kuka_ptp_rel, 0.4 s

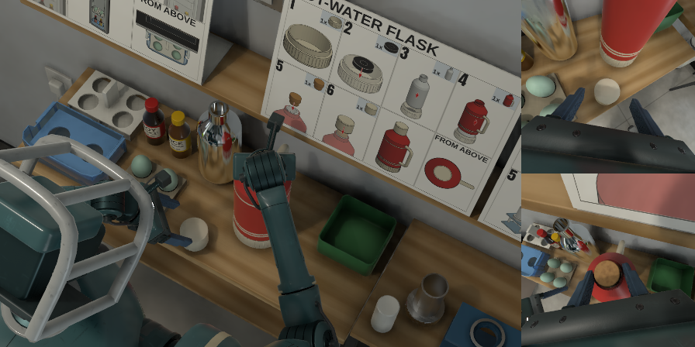R joints 41 14 -41 97 -152 83 16, 560 -37 258, 52 28 -81, 50 -87 2, 50. L joints 25 39 -61 107 -152 49 20, 437 86 92, 46 -40 -79, -66 -75 0, 81. Torso joints 505. Base. Camera -223 -440 1665, 46 24 -85, 50 -87 3

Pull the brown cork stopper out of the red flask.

R: PTP_REL {A1 0.46, A2 0.05, A3 0.20, A4 0.39, A5 0.37, A6 0.74, A7 0.11}
R: GRIP(38.0)
L: PTP_REL {A1 -0.05, A2 0.02, A3 0.01, A4 0.01, A5 -0.02, A6 -0.03, A7 -0.01}
